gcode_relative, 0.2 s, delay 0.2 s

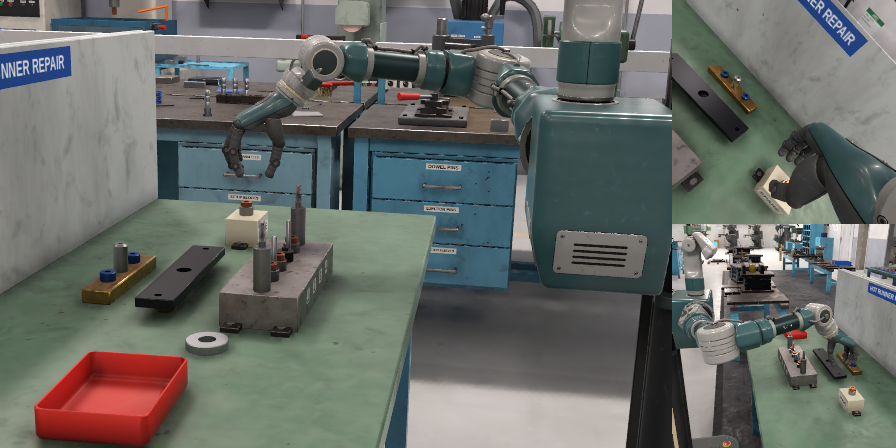R 562 -353 147, 4 -1 -100, 97 24 4, 36, tips 15 21 125, 21 72 126, 4 72 125, -13 73 122, -28 75 109. Base. Camera 172 1201 450, 15 -96 -24, -99 -16 2

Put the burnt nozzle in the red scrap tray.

G91 G1 X-18.7 Y39.6 Z6.3 A-0.4 B0.3 C-0.1 S36.3
